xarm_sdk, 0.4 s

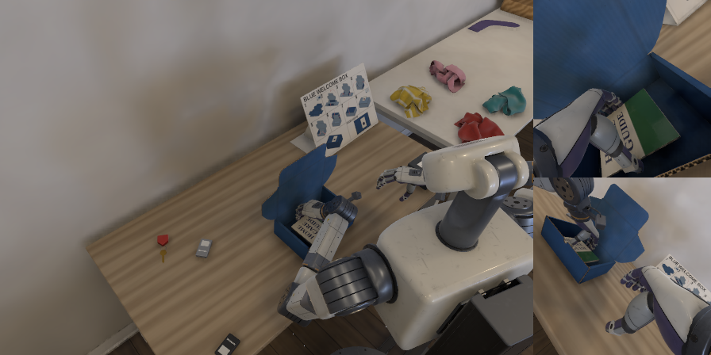R 469 -245 133, 24 24 -94, 66 67 34, 80, tips 15 0 124, 22 94 126, 4 94 126, -13 95 121, -27 92 108. L 511 37 42, 6 3 -100, -94 -34 -7, 96, tips 16 22 118, 21 -92 126, 4 -92 126, -12 -92 122, -27 -87 109. Base. Camera -231 522 1169, 65 -26 -72, -37 -93 1
right.set_servo_cartesian([469.4, -245.1, 133.1, 159.9, 0.2, 135.5])
right.set_gripper_position(704)
right.move_thumb(15.1, -0.3, 124.4)
right.move_index(21.5, 94.1, 125.7)
right.move_middle(4.4, 94.3, 125.5)
right.move_ring(-12.7, 94.9, 121.4)
right.move_little(-26.8, 92.1, 108.1)
left.set_servo_cartesian([511.4, 37.0, 42.1, -176.1, 0.2, -70.4])
left.set_gripper_position(850)
left.move_thumb(15.8, 22.1, 118.1)
left.move_index(20.7, -92.3, 125.9)
left.move_middle(4.2, -92.3, 125.7)
left.move_ring(-12.3, -91.7, 122.1)
left.move_little(-27.4, -86.5, 109.4)
base.move(0.0, 0.0, 0.0)

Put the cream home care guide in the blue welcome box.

right.set_servo_cartesian([469.3, -245.4, 132.7, 159.9, 0.1, 135.5])
right.set_gripper_position(700)
right.move_thumb(15.8, -0.5, 124.2)
right.move_index(22.2, 94.5, 125.7)
right.move_middle(4.5, 94.5, 125.5)
right.move_ring(-12.9, 94.6, 121.2)
right.move_little(-27.6, 95.2, 106.9)
left.set_servo_cartesian([511.2, 37.7, 15.1, -176.1, 0.0, -70.4])
left.set_gripper_position(748)
left.move_thumb(11.8, 11.1, 121.1)
left.move_index(20.2, -74.7, 126.3)
left.move_middle(4.8, -79.6, 124.4)
left.move_ring(-11.3, -89.7, 122.1)
left.move_little(-27.3, -87.1, 109.5)
base.move(0.1, -0.2, 0.0)
